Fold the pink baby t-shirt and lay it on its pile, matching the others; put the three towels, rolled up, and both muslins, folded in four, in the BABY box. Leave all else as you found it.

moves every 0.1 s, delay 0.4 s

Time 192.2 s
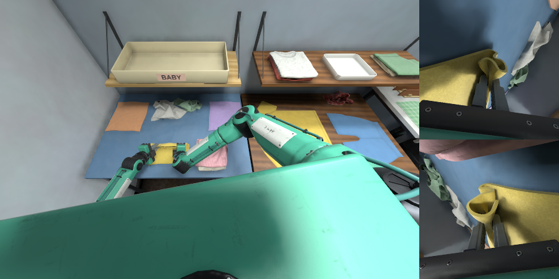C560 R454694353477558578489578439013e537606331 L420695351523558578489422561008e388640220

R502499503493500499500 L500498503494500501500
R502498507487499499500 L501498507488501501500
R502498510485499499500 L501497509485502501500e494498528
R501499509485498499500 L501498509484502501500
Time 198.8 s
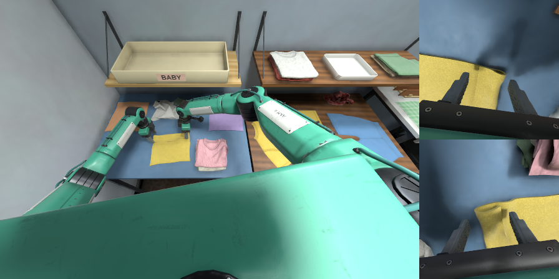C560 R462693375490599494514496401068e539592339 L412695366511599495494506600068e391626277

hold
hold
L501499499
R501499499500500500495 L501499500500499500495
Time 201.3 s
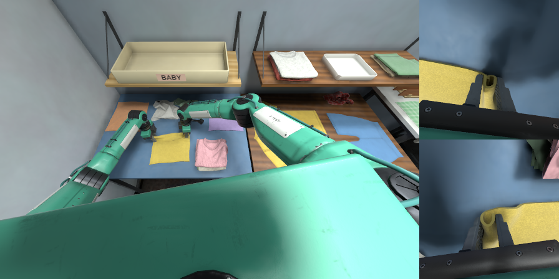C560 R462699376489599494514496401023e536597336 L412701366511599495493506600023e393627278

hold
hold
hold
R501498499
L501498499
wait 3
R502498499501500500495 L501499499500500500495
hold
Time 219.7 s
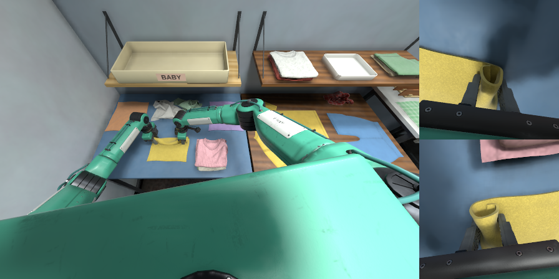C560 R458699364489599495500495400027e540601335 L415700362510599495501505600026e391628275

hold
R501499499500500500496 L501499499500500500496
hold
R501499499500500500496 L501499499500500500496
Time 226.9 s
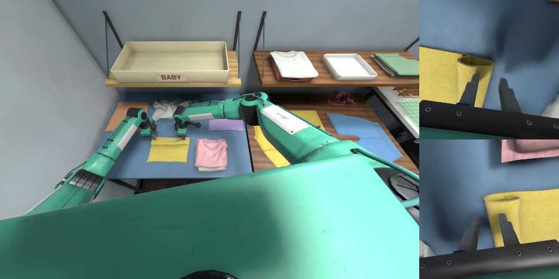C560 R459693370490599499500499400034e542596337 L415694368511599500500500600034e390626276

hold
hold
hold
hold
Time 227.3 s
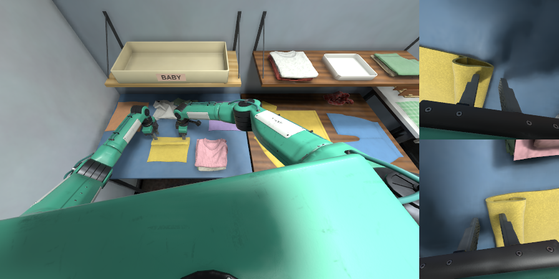C560 R459697372490599489501489401034e536600334 L415698370511599490501510599034e396623284

R501499495e499498500 L501499495
R501499491e502497501 L501499492
R501498490 L501499490
R501498489 L501499489
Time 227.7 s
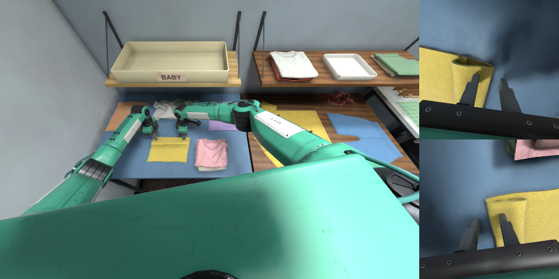C560 R459697372490599490501490401034e536601334 L415698370510599490501510599034e396623285

R501499489 L501498490
R502499490 L501499490
R502499490 L501499490
R501499490 L501499490
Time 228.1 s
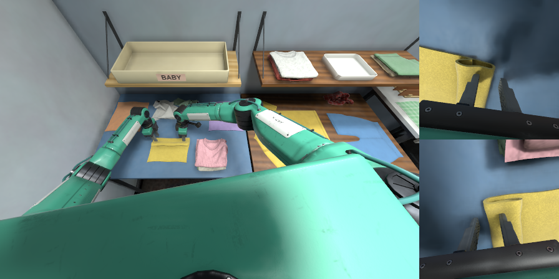C560 R459697369490599490501490401034e537600335 L415698366510599490501510599034e395625282

R501499490 L501499490
R501499490 L501499491
R501499494 L501498494
hold
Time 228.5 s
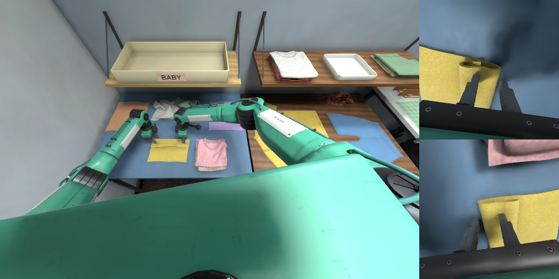C560 R459697365490599490501490401034e540600335 L415698362510599490501510599034e392626278

hold
hold
R501498499507501500500 L500498499507500500500
R501496499513501500500 L500497499513499500500
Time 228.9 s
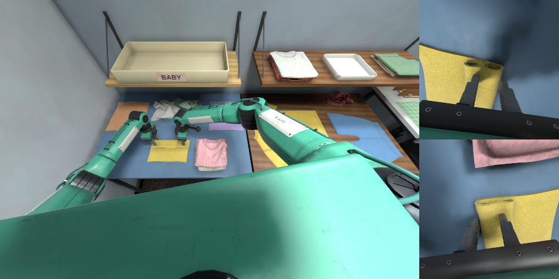C560 R459697362490599490501490401034e541600336 L415698360510599490501510599034e391627275

R501495497514501501500 L500496497514499500500
R501496496512500501500e502491505 L501496497512500500500
R502498496509500500500 L502497497509500500500
R501498497505500500500 L501498496506499500500
R501499495502500500500 L501499494
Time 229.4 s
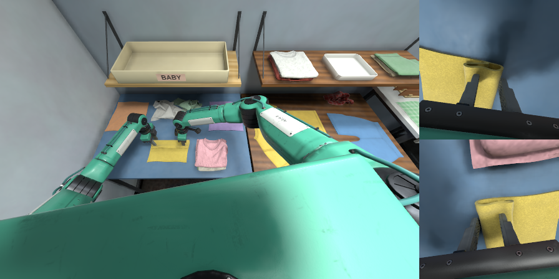C560 R459697361490599499500499400034e543598337 L415698359511599499500501600034e388628270

R502499491 L501499492500500500500
R502499488499500500500 L501499489
R501499487 L500499486499500500500
R501499487498500500500 L501499486498500500500
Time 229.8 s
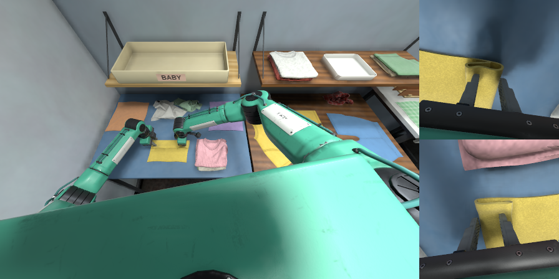C560 R459696361489599513499513401034e544595339 L415697358511599513499487599034e384630262

R501500486497500500500 L501500487497500500500
R501500489496500500500 L501500489495501500500
R501500491494500500500 L501500491494501500500
R501500491493500500500 L501499492494500500500
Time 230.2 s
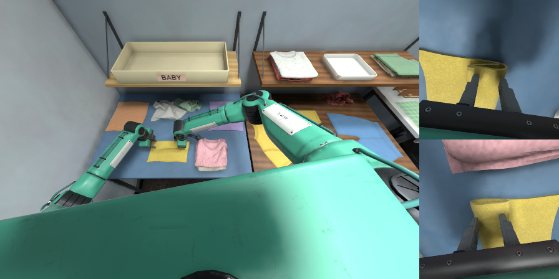C560 R459696356489599513500513401034e545596339 L415697354511599513499487599034e382631258

R500500491493499500500 L501499491493500500500
R500499490495499500500 L501499490494501500500
R501499489496500500500 L501500489496501500500
R502499488497500500500 L501499488497500501500
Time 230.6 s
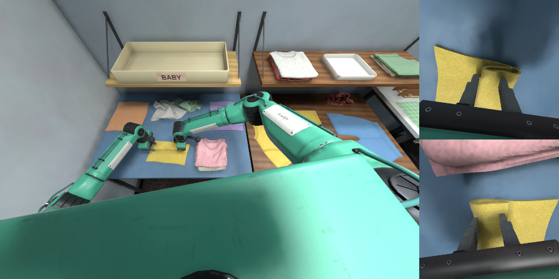C560 R459696352490599506499506400034e546597338 L415697349511599506500494600034e382630258

R501498488498500500500e500500500 L501498488497500501500
R501497487498500500500e499498501 L501498488498500500500
R501498488 L501498488
R501499492 L501498492
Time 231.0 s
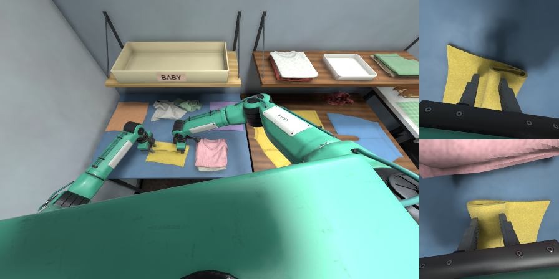C560 R459696348490599498500498400034e546598338 L415698345511599498501502600034e382630258

L501498497
hold
hold
R500496493499505500500 L502498500500505500500
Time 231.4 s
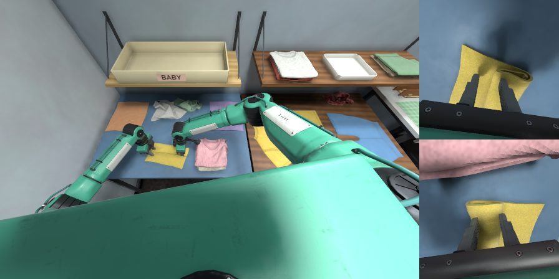C560 R459696343490599495500495400034e546598338 L415697340511599495501505600034e380630255

R499494487499509500500 L503497500500509500500
R498497486498508500500 L502498500500508500500
R498501488498506500500 L501500500499506500500
R499503490497504500500 L500502500498504500500
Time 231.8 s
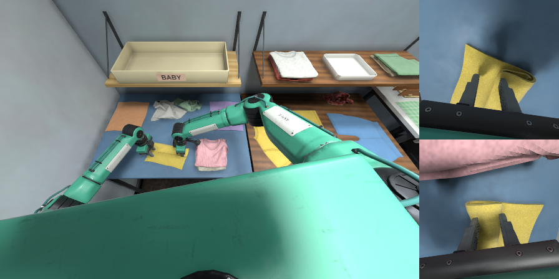C560 R459696342490599495500495400034e546598338 L415697340511599495501505600034e380630255

R499504493497502500500 L501502500498503499500
L502501501
R501500500 L502499502
R501499502 L501499504
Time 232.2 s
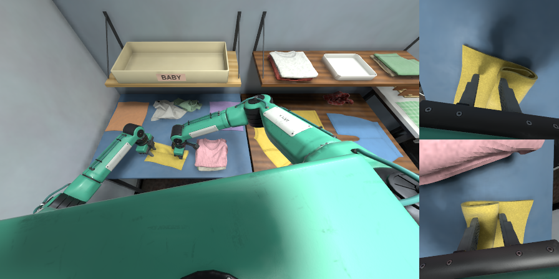C560 R458695337489599494489492401034e547599338 L415697340510599493512505599034e379629257

R501499503 L501499505
R501499505 L502499507
R502499507 L502499509
R502499508 L502499510
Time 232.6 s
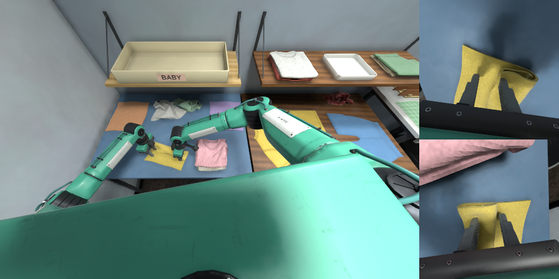C560 R457696335489599491487490401034e546600337 L415698341511599491515507599034e380629258

R502500510 L502498511
R503500513 L502498512
R503499515 L502499513
R503499518e497497501 L502499515
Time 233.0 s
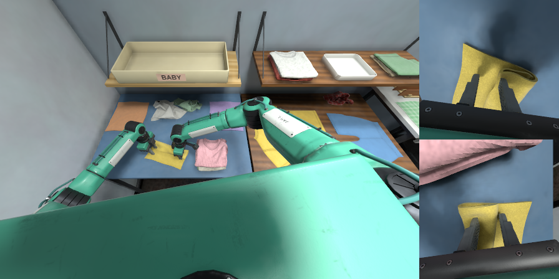C560 R457696338489599491487490401034e546600337 L416698344511599491515507599034e382629261

R503499518 L502499515
R503499512 L501499509
hold
hold
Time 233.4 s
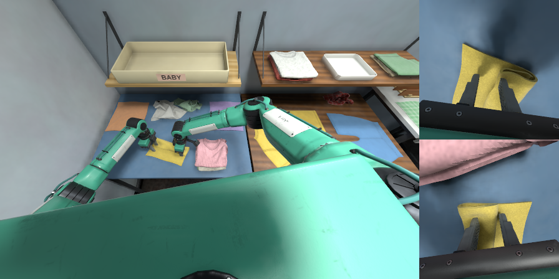C560 R458696344489599491487490401034e546600337 L416698350511599491515507599034e384628266

hold
hold
R500493503501504500500 L502492505502504500500
R500488506501508499500 L503487510503507500500
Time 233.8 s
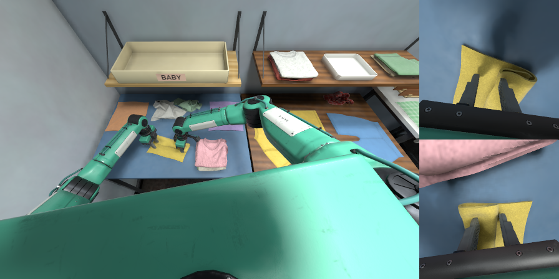C560 R459696349489599491487490401034e546599337 L416698354511599491515507599034e386628270

R500490505 L502489508
L502496502
R501499499
hold
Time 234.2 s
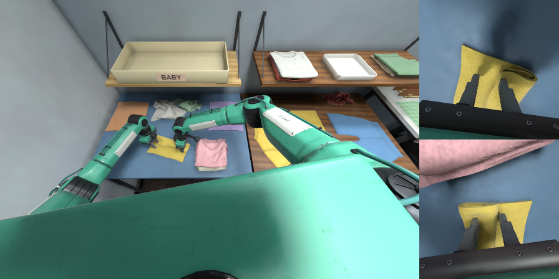C560 R459695349489599492485490402034e546599337 L416697355511599492517506598034e386627270

R501499500501501500540 L501499500500501500540
R503500503501502500540 L502500509501503500540
R504501506501504500537 L503500518502504500536
R504502506501504500500 L504501517502503500500
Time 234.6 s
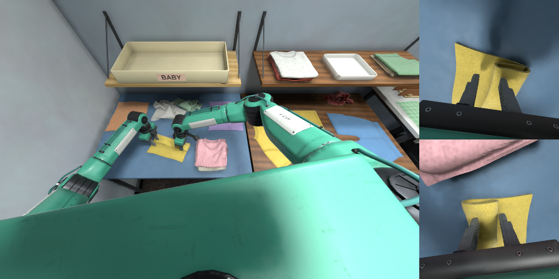C560 R458693351490599493480491402034e546597338 L417694357511599493521504598034e386626272

R503503504 L503502512501502500500
R502505501500501500500 L502505505
R501506499 L500506501
R501509498 L500509498
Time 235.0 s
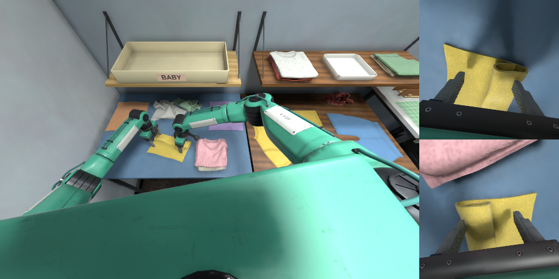C560 R459694353490599494476492403082e547597338 L417695362511599494525503597082e388625275

R501511498 L501511498
R501507498 L501507499
hold
hold
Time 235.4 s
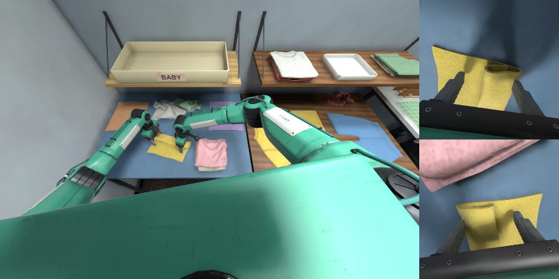C560 R460696353490599494474492404082e546599337 L418698364511599494526502596082e391625278

hold
R502494501 L501493500
R502487502e502492505 L501486502500501500500
R502487504500502500500e501490505 L502485505
R502490505500502500500e501495502 L503489507500501500500
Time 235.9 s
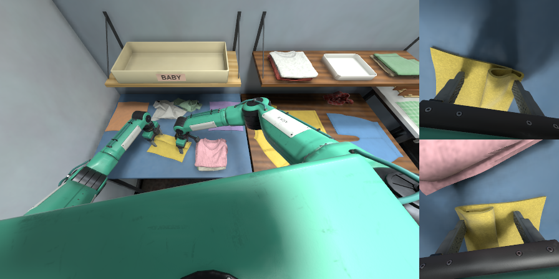C560 R459699354490599495475493404082e545601336 L418700365511599495526502597082e392626278

R504494510499502500500e501499500 L505494512500502500500
R505497514499502500500e499500500 L506497515500503500500
R504499510 L504498510
R502499503 L502499502
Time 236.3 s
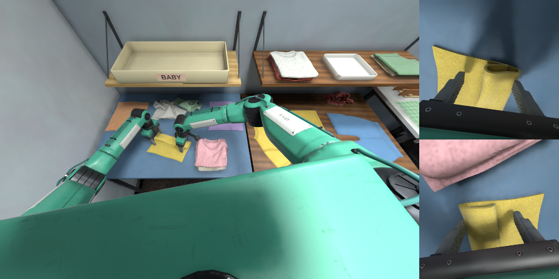C560 R460695354490599495473493404082e546598338 L418696365511599495527502596082e391625279

hold
hold
hold
L501499500
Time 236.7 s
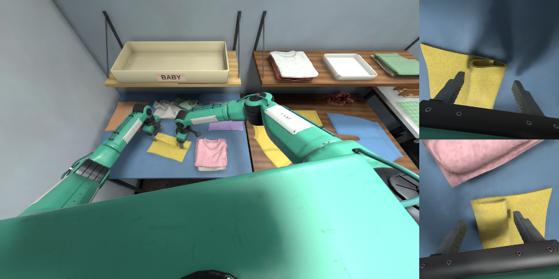C560 R461694359490599494471492405082e546597338 L419695371511599494530502595082e394623284

R501502499 L501502500
R500507499 L501506499
R500510499 L501510498
R500511499 L501511498
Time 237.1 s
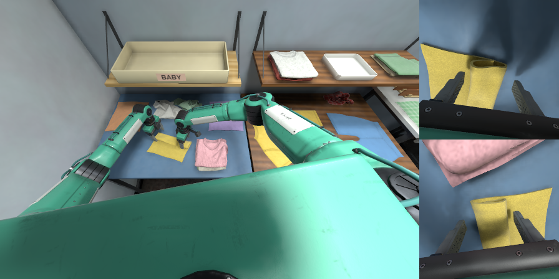C560 R461694359490599495471492405082e547597338 L419695371511599495530502595082e394623284

R500508499 L501508498
L501503499
hold
hold
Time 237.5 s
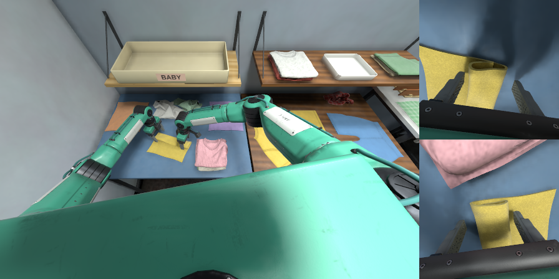C560 R461697359490599494471492405082e545599337 L419698371511599495530502595082e395623284

R502499500501500500497 L501499499500500500497
hold
L501498500
R500498499500500501497 L501498500501500501497
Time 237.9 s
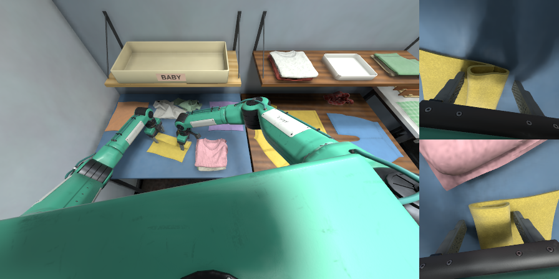C560 R461699359490599494471492405082e545600336 L419700371511599495530502595082e396624284

hold
R501499499500500500497 L501499499500500500497
hold
R501499499500500500497 L500499499500500500497
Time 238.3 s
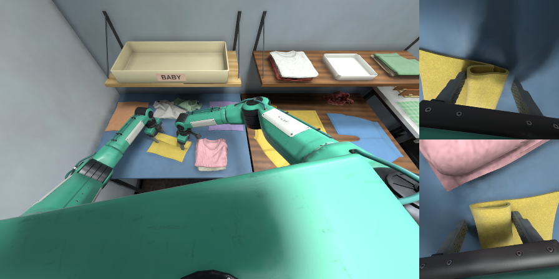C560 R461699359490599495471492405076e545600336 L419700371511599495530502595076e396624284

hold
R501499499500500500497 L501499499500500500497
hold
R501499499500500500497 L501498499500500500497
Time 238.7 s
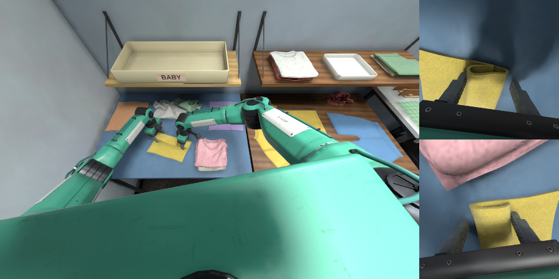C560 R461699359489599495471492405070e545600336 L420700371511599495530502595070e396624284

hold
R501499500500500500497 L501499499500500500497
L501499499
R501499499500500500497 L501499499500500500497
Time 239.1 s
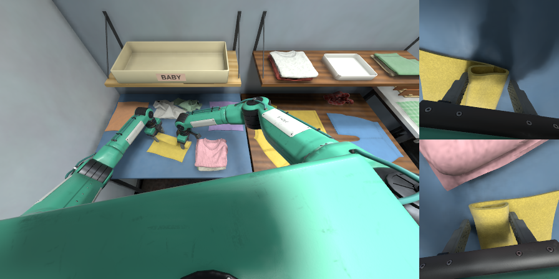C560 R461699359490599495471492405064e545600336 L419700371511599495530502595064e396624284

hold
R501499499500500500497 L501498499500500500497
hold
R501499499500500500497 L500499500500500501497
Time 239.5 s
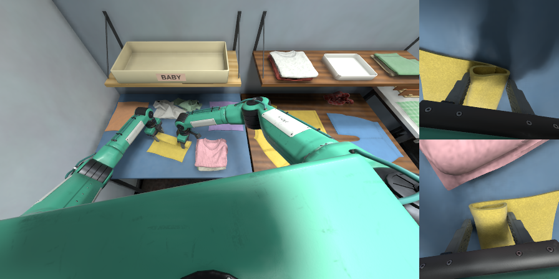C560 R461699359490599495471492405058e545600336 L419700371511599495530502595058e396624284

L500499499
R501499499500500501497 L501499499501500500497
hold
R501499499500500500497 L501498499500500500497
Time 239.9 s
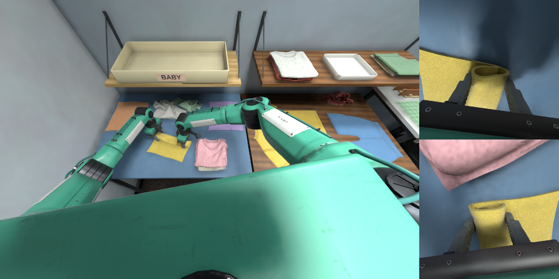C560 R461699359490599495471492405052e545600336 L419700371511599495530502595052e396624284

hold
R501499499500500500497 L501499499500500500497
hold
R501499499501500500497 L501499499500500500497
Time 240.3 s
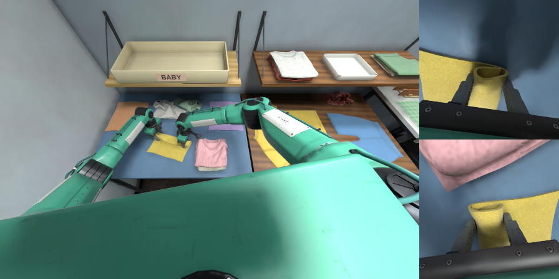C560 R461699359489599494471492405046e545600336 L419700371511599495530501595046e396624284

hold
R501499500500500500497 L501499499500500500497
hold
R501499499500500500497 L501499499500500500497
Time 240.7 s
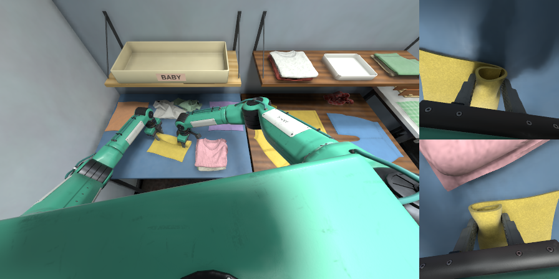C560 R461699359489599494471492405040e545600336 L419700371511599495530502595041e396624284

hold
R501499499500500500497 L501498499500500500497
hold
R500499499500500500497 L500499499500500500497
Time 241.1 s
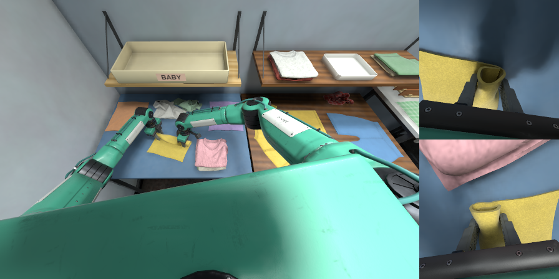C560 R461699359490599495471492405034e545600336 L419700371511599495530502595035e396624284

L500499499
R501499499
hold
L501498500
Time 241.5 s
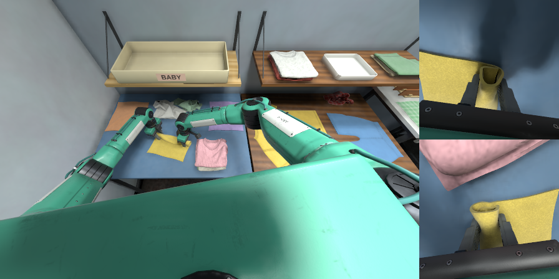C560 R461699359490599495471492405029e545600336 L420700371511599495530502595029e396624284

R501499500
R501499500500500500505 L501498500500500501504
hold
R501498500
R501498500500500500497 L501498499500500500497
hold
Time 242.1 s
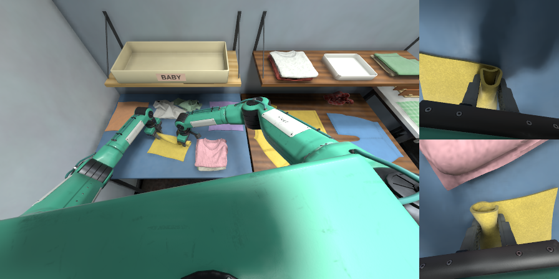C560 R461699360490599495471492405029e545600336 L419700371511599495530502595029e396624285

hold
hold
hold
hold
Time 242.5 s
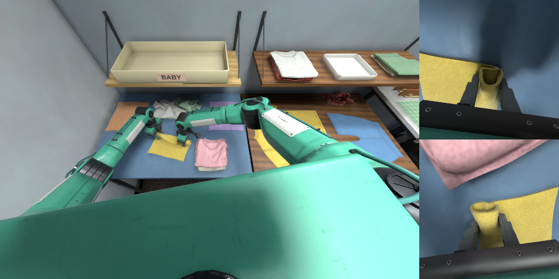C560 R461699360490599494471492405032e545600336 L419700371510599494530502595033e397623285

hold
R501499499501500501529 L501499500501500500530
hold
R501499499500500500500
hold
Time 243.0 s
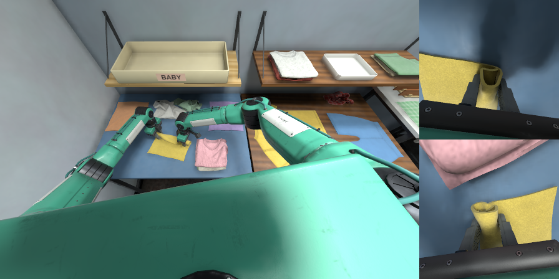C560 R461699360490599494471492405031e545600336 L419700371510599494530502595030e397623285

R501494498 L500494497
R501484496 L500484496
R501477494 L501477494
R501476492e506486507 L501476491
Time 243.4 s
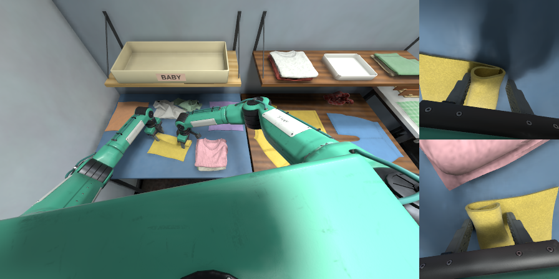C560 R461699360489599495471492405060e545600336 L419700371511599495530501595060e396624285

R501481490 L500482488
R500491487501499500500 L497491485500499500500
R498499483501498500500 L494498481500498500500
R497501480502498500500 L491500476501497500500
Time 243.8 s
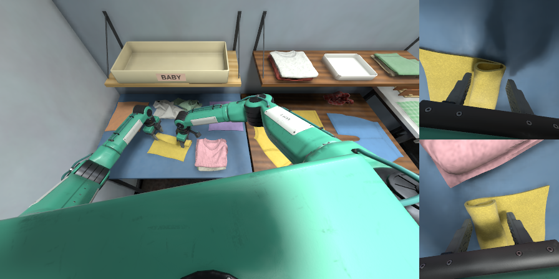C560 R461693358489599495471492405060e547597338 L419694370510599495530501595060e393623283

R496502476503497500500 L488502471502496500500
R494503473504496500500 L485504467503496500500
R495503478503496500500 L487503473502497500500
R499502489 L494501487
